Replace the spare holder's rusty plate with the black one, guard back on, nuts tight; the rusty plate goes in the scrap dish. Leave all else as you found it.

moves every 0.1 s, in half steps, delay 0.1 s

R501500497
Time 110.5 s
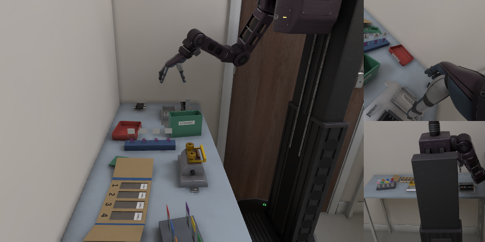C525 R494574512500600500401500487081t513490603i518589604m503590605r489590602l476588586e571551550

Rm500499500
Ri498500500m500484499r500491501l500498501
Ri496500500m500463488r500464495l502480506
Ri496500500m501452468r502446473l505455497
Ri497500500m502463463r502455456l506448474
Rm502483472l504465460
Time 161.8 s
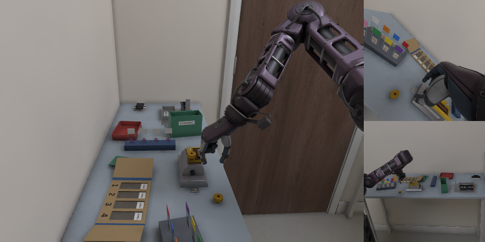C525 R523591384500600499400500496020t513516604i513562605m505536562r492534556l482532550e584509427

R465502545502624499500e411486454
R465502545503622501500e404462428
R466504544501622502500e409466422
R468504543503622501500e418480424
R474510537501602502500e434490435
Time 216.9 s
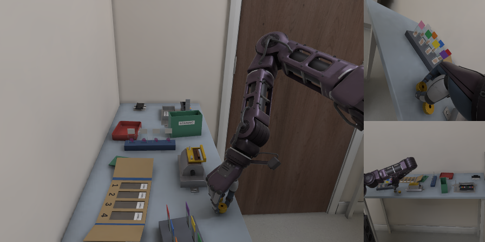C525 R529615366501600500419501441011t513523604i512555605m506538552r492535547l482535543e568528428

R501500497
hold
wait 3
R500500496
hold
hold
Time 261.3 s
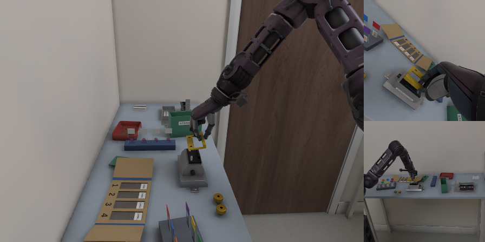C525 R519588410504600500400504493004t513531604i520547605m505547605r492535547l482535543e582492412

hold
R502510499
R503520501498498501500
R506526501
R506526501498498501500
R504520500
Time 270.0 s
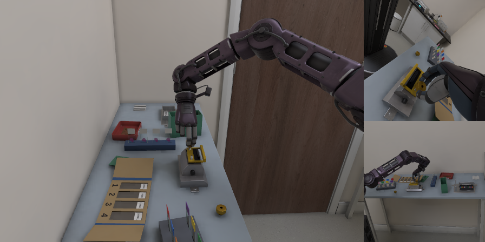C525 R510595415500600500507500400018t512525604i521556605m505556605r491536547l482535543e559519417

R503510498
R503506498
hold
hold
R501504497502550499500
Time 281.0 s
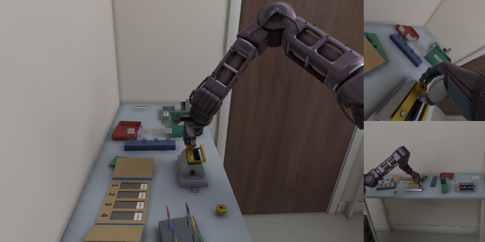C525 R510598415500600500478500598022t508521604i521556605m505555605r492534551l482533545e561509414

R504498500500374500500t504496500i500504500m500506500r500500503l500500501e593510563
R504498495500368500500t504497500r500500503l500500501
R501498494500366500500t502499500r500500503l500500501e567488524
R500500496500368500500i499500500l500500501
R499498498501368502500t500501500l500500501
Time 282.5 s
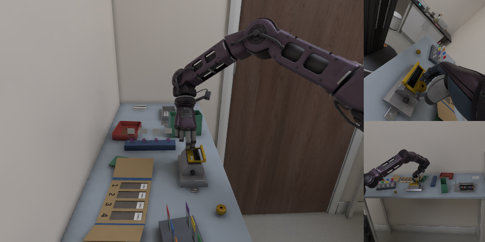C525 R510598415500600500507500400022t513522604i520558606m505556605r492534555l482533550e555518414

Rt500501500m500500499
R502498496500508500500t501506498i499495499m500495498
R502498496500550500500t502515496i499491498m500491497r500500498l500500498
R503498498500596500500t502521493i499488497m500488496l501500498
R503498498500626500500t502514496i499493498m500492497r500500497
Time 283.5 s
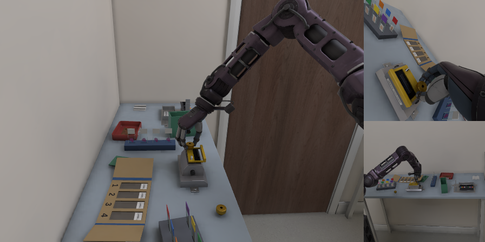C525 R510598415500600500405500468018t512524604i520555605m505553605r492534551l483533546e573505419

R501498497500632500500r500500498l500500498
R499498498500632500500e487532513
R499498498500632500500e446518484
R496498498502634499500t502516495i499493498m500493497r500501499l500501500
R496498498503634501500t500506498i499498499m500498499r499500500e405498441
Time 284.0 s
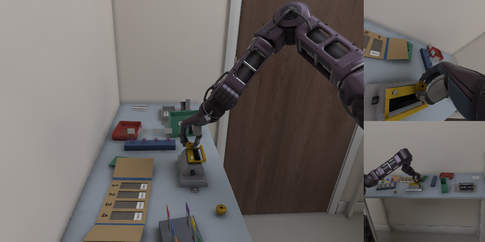C525 R510598415500600499430501571018t513524604i520556605m505553605r492533549l482533544e574509422

R496498498503616501500t500499500i500501500m500501500r500500501l500500501
R498498497501532502500t500498500i500504500m500504500
R499498498500440500500t501496500i500506500m500505500l500499500
R502498499500382500500t502496500m500507500r500500502l500500501e582504557
R502498499500368500500t501496500m500505500l500500503
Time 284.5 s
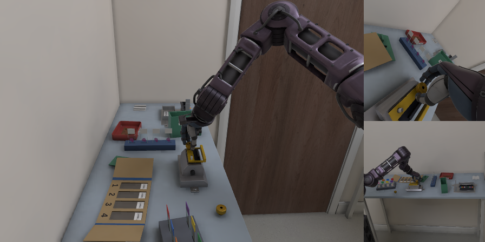C525 R510598415500600500453500588027t512519604i520560605m505558605r492534550l482533545e564509416

R500500496500368500500r499501504e580498538
R500500496500368500500t500500501r500500504l501499502
R501498497500368500500t500501500r500501503l500500501
R499496498501366502500r500500502l500500501
R498498497500368500500l500500501e440488464
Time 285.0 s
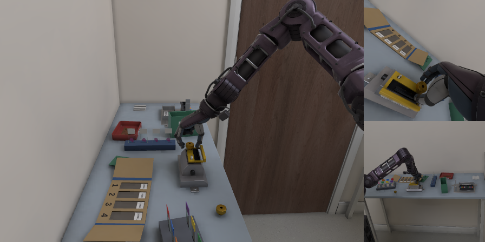C525 R510598415500600501400500496032t513517605i520561605m505562605r492534554l482532548e579506422

R500500496499368498500t500505500i500495500m500495500l500500502
R502500496499368498500
R503500498499366498500
R502500496499368498500t500504500i500495500m500495500e428562483
R502498496499386498500t500504500i499500500m500495500
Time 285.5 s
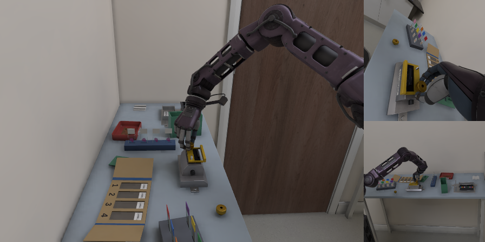C525 R510598415499600501461501408023t513522604i520558605m505557605r492534555l482532550e565510417

R502498496499470498500t500504500m501500500
R503498498500562500500t500507498i499496499m500498499
R505498497498620501500t500513496i499491498m500495498r500500497l501500498
R505498497498632501500t501516495i499490498m500492497e567444513
R502498496498634501500t504517494i499490497m500491496
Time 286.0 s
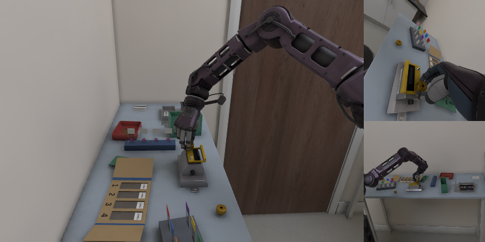C525 R510598415500600500446500416019t511524604i520556605m505555605r492534554l482532549e564511417

R501496497500634500500t505519493i499490497m500491496r500500498l501500498
R501496497500636500500t506521493r500500498
R502498496500634500500t506521492r500500498l501500498
R501498494500634500500m499494497r500500498l500500498e532542541
R500498496500632500500
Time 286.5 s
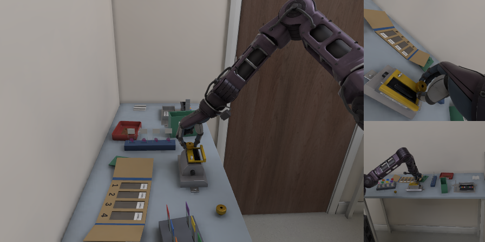C525 R510598416500600501401500512017t511524604i520555605m505553604r492534551l483533546e578506422

R498496497500634500500t506520493i498490497r500500498l500500498e445520487
R498496497500636500500t505516495i499493498m500495498
R496496498501636502500t502506499i500498500m500499500r500501500l501500500e403492438
R496498498501618502500t500499500i500501500m500502500r500500501l500500501
R496498498501536502500t500498500i500504500m500504500
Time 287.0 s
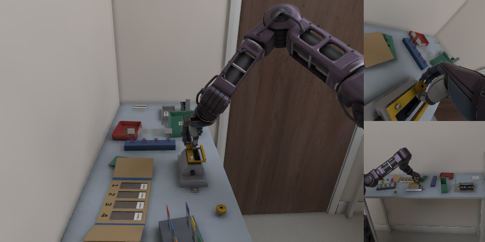C525 R510598415500600500467500594019t510523604i521555605m505553604r492534549l483533544e567510418

R497498499500442500500t501496500i500506500m500505500
R502498499500384500500i500504500e585506558
R503498498500368500500i500502500
R501498494500368500500t501500499e580498538
R500500496500368500500t501500500m500502501r500500502l500500501
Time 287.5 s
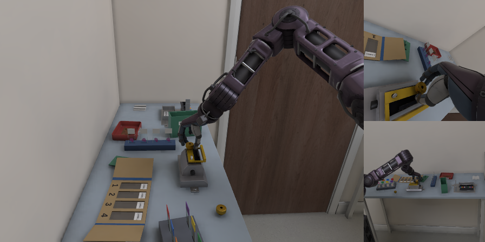C525 R510598416500600500419500559028t510518604i520560605m505558604r492534550l482533545e574511423

R500500496501368502500i500501500m501502501r500500503l500500502
R499498498501368502500t501499501m501502501r500500503l500500502
R498496497500368500500r500501503e427474446
R500498496499368498500m500501500r500500502l500500501
R504500495498366497500t501500500i499500500l500500501
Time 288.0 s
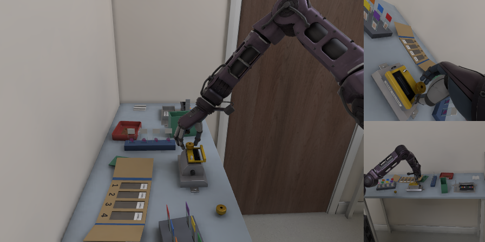C525 R509598415499600501412500453031t512517605i521561605m505560605r492534554l482533547e572503417

R503500498499368498500t501506500i499495500m500495500r500500502l500500503e432556488
R502500496499366498500m500495500
R501498494499376498500m500495500e438568487
R502498496499418498500t500505500i500501500m500495500
Rt500507498i500497499m500497499r500500499l500500499
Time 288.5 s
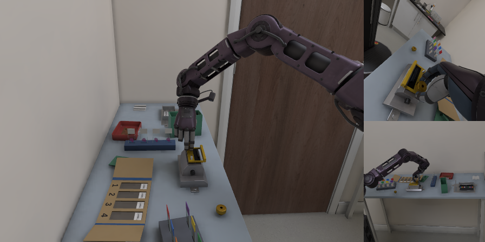C525 R510598415500600501500501400022t513522605i520557605m505556605r492534556l482532550e557516414

Rt501515495i499492498m500494497r500500497l501500498
Ri499491498
Rt501515495m500493497l501501498
R503496498500516500500t502522491i499488496m499489495r500500498l501500498
R503496498500544500500t503526489i498486496m499488495r499500498
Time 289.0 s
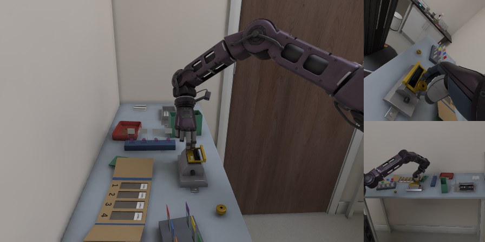C525 R510598415500600500506500400019t513524604i520557605m505555605r492534553l483533548e555519414

R503496498501568502500t503528488i498485495m499486494r499500498l500500498
R502496496501580502500t504528488i498485495r500500498l500500498
R502496496500582500500i498484495r500500498
R501496497500580500500t505529487m501486494r500500498l500500498
R501496497500580500500r500500498
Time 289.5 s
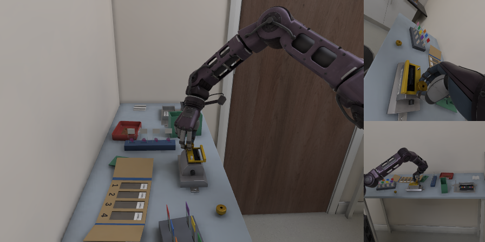C525 R510598415501600500450500414017t512525604i520555605m504554604r492534550l483533545e564512417

R501498497501580502500r500501498l500501499
R501498497501580502500
R501496497501580502500
R501498497500580500500
R501498497500580500500
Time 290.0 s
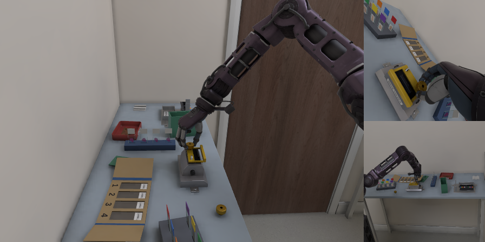C525 R510598415500600500406500465018t512524604i521555605m506554605r492535548l482534544e573505419

R501498497500578500500t505530486r500501499l500501499
R500498496501578502500
R498498497500580500500
R498498497500580500500
R498498497502580499500e474516500
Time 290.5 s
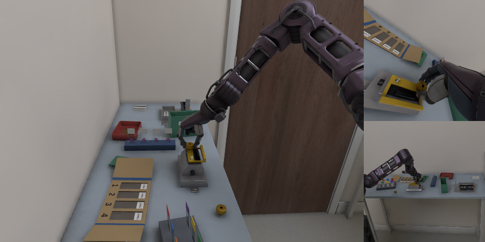C525 R510598415500600499405500532017t512525604i521555605m506554605r492536547l482535543e580508423

R498498497503578501500
R496498498503580501500t507530486r499501499e446500474
R497496499501580502500
R497496499500580500500
R497498499500580500500e443494460
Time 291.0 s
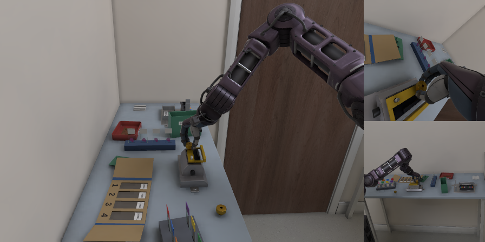C525 R511598415500600500446500584018t513525604i521555605m506554605r491536547l482535543e570510420

R496498498500564500500
R496498498501534502500
hold
hold
hold
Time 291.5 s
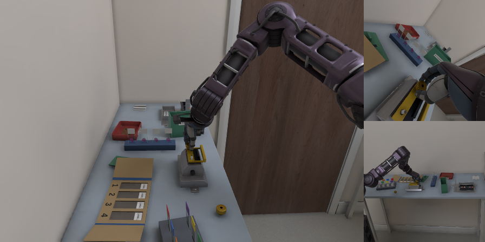C525 R511598415500600500479500598017t514524604i521555605m506553605r491536547l482535543e561509414

R496496500500500500500t502516495i498492498m499493498
R496496500500492500500t501500500i500500501m500499500
R496498500500452500500t500498500i500502500m500502500
R496498500500406500500t500497500i500504500m501504500
R497498499500380500500t500494499i500507499m500507499r500500501l500500501e588508558
R502498499500374500500t498495500i500504500m500506500r501497503l501498502e589504549
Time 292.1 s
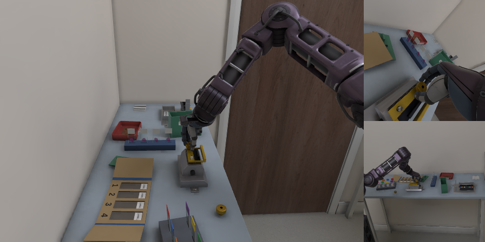C525 R510598415500600500452500588023t515520605i520557605m506556605r491536547l482535543e567510418

R502500496500372500500r500499504l500498504e567490524
R500500496501372502500t499500500r500497504l500499503
R499498498501372502500r500500505l500500502
R499498498499372503500l500501503e449464456
R498498497500374500500e435492463
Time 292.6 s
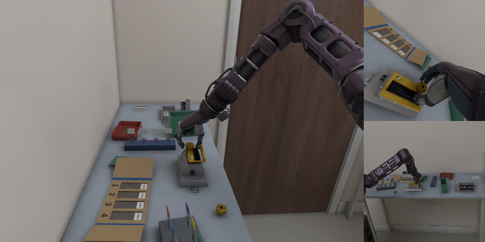C525 R510598415500600501400500500032t513516604i520561605m506562605r492533552l482533546e578506422

R500500496499374498500r500500502
R502500496499374498500
R505498497499374498500t499505500i499493500m500494500l501499501
R505498497499374498500i499496500m499497500
R502498496499382498500t501513497i499493498m499494498r500500499l501499500
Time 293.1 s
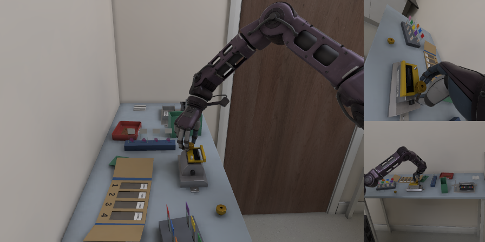C525 R510598415499600501453500412030t513518604i520560606m506561605r492534555l482534549e564510416

R501500497499422498500t500504500i500499500m500495500r500500501l500500501
Rt500498501r500500501
Rt499503500i500497500m500499500r500500501
Rt501516495i499491497m499495497r500500498l500500498
Rt503528489i498486495m499489494
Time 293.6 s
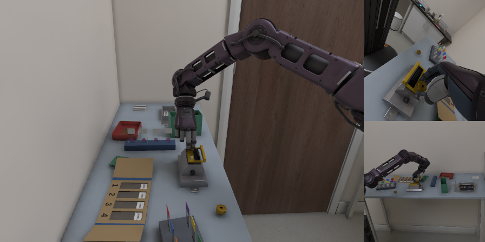C525 R510598415500600500507500400022t513522605i520557606m505555605r492534556l482533550e555519414

R503498498500516500500t503526489r500500497l501500498
R503498498500546500500t502518494i499489497m500492497r500500497l501500498
R503496498500570500500
R503496498500580500500t504520492i498488496m500491497r500500498l500500498
R502498496500580500500t505519493m500492497r500500498l500500498
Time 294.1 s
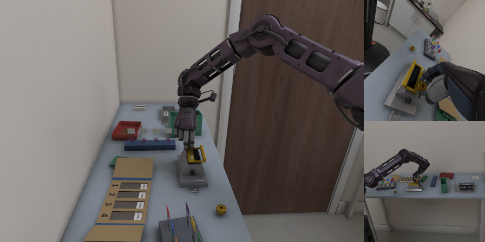C525 R510598415500600500481500402018t511525604i520556605m504555604r492534552l483533547e559515416

R502498496500580500500t506522491i498487496m500490496r500500498
R502496496500580500500t506526489i498486495m500489495r500500498l500500498
R501498497500580500500t506527488r500500498
R501498497501580502500i497485495l500501498
R500496496501580502500r500501498
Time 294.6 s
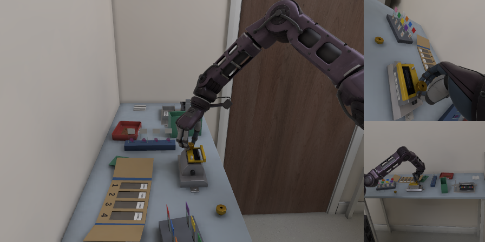C525 R510598416500600500424500435017t511525604i520556605m504554604r492533549l482533545e570507418

R500496496500580500500
R500498496500578500500
R500498496500580500500
R498496497501580502500
R498496497500580500500r499501499l500501499
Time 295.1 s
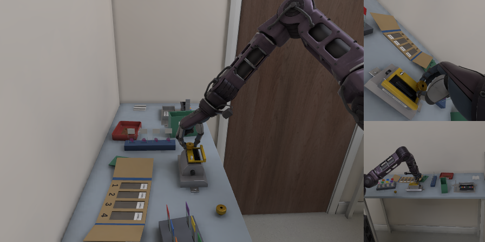C525 R510598415500600500400500498017t512525604i519556605m504554604r492534548l482534543e578505421

R498498497500580500500
R496498498502580499500e474518500
R496496498503580501500
R496496498503580501500e446500474
R496498498501580502500
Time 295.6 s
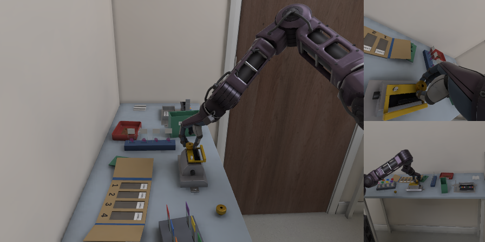C525 R511598415501600500421501562017t512525604i519556605m504554604r491535547l482535542e576510423

R494498499501578502500
R494496499501580502500e439496458
R494496499500564500500
R494498499500536500500m500491497r500501500
hold
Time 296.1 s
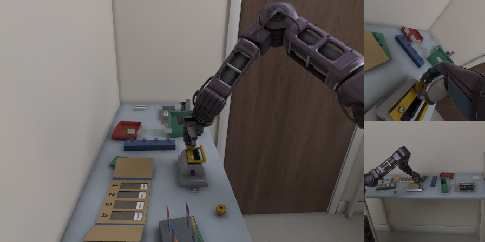C525 R511598415500600500474500597017t512525604i519556605m504553604r491535547l482535542e562509415

R497496499
hold
R502500499500500500500
hold
hold
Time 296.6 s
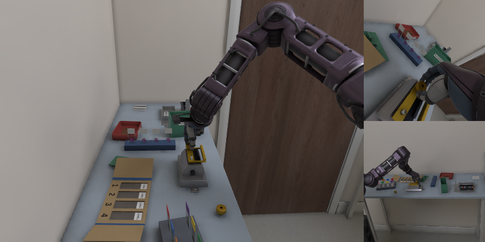C525 R511598415500600500480500598017t512525604i519556605m504553604r491536547l482535542e561510414

R499498498
R502498499500500500500
hold
hold
Rt502527488
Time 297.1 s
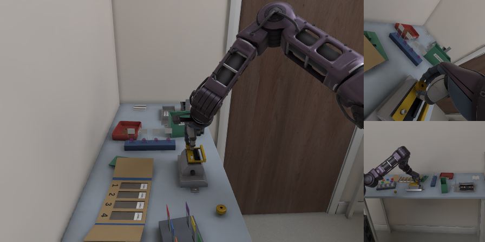C525 R511598415501600500480500598017t513525604i519556605m504553604r491536547l482535542e561509414

Rt502526489
R500498500t501513496i499492498m500496498
R496498500t501500500i500501500m500501500
R494496501500470500500t500498500i500503500m500502500
R497498502501422502500t500497500i500505500m500504500
R500498500499386503500t501495500i500505500m500506500r500500501l500499502e586508560
R502500499498374501500t500496500i500502500m501506501r500499503
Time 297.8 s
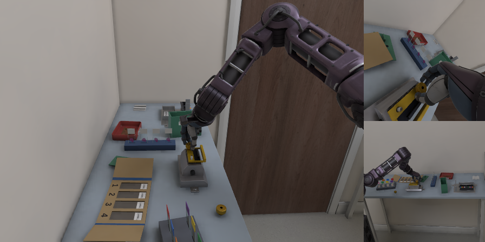C525 R510598415500600500451500587026t513520604i519560605m504556604r491536547l482535542e565510417

R502498496500372500500r500497504l501498505e579498536
R500500496500372500500t499499500i501500500r500499505l500499503
R500498496501372502500
R499498498501374502500t499501500r500500503l500500501
R499496498500374500500t500501500l501500501e437476455
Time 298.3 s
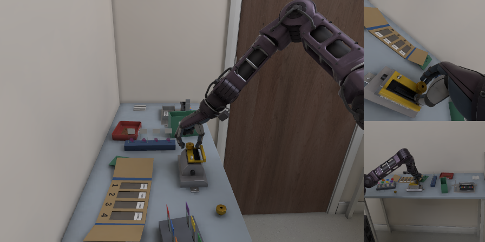C525 R510598415500600501400500498032t513517604i520561605m505561605r491534552l481533547e579507423

R500498496499372498500r500500502
R504500495498372497500r500500502l500500501
R502500496497374499500t500501500i500499500m500499500l500500503e438552491
R502500496499374498500t500511500i500489500m500489500
R501500494499374498500t501508499i499496500m500496499l501500501
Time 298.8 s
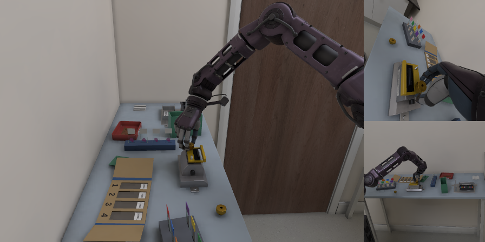C525 R510598416500600501455500411030t513518604i520561605m505561605r492534555l482533549e564509416

R502498496499404498500t500504500i500496500m500495500e454556491
R503498498499452498500t500503499i499496499m500497499
R503498498500486500500t500516495i499489497m500491497r500500498l500500499
Rt501527489i498484495m500486494l500500498
R503498498t503530487i498482494m499484493r500500497
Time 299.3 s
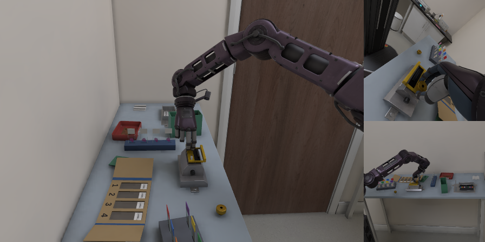C525 R510598415500600501508501400019t513524604i520556605m505555605r492534555l482533549e555519414

R503498498498508501500l501500498
R503496498500534500500r500500498l501500498
R502496499500562500500r500500498
R502498499500578500500r500500498l500500498
R502498499501580502500
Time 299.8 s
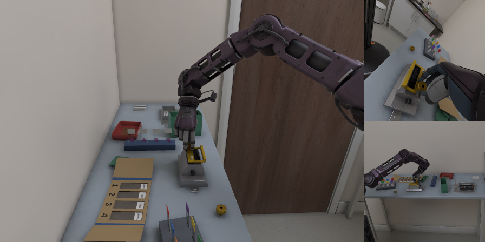C525 R510598415500600500481500402017t512525604i522554605m503554605r492534551l483533546e559516416

R501498497501580502500r500500498l500500498
R501498497500580500500
R501496497500582500500
R501496497500582500500t505530486r500501498l500501499
R501498497501580502500
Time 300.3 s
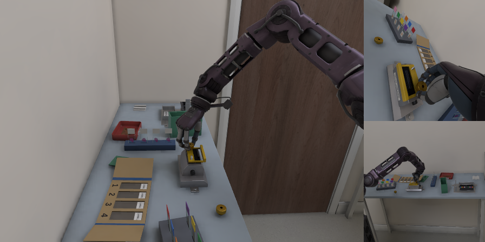C525 R510598415500600500423500436017t512525604i522554605m503553605r492533549l482533544e569508419

R499498498501580502500
R499498498500580500500
R499498498500580500500
R499498498502580499500
R499498498502578499500
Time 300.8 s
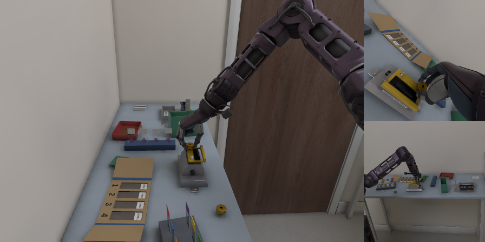C525 R510598415500600500400500500016t512525604i522554605m503553605r492534548l482534543e577504421

R499498498502578499500
R499498498501580502500
R499498498501580502500e468514494
R498498501501580502500
R497498499502580499500i495484493r500501499l500501499
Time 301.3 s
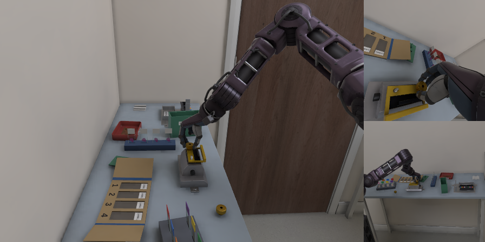C525 R510598415500600499422500562016t512525604i522554605m503553605r492534548l482534543e576509423

R498498501502580499500e441494461
R498498501502580499500
R500496500501574502500
R500496500500548500500
hold
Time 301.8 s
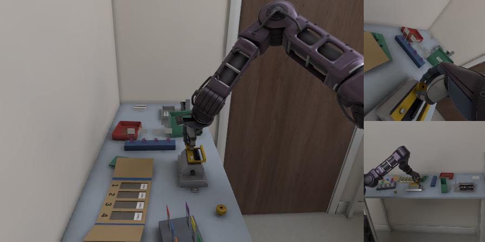C525 R510598415500600500476500597017t513524604i518555605m503553605r492535547l482535543e562509414

hold
Rt504529487i499484495m502487494r499501500
Rt501515496i500492498m501494498r500501500
R500496500500492500500t499500500i500501500m499500500r500499500
R498498501500452500500t499498500i499502500m498502500r500499500
R500498500501408502500t500496500i499504500m499504500e564502547
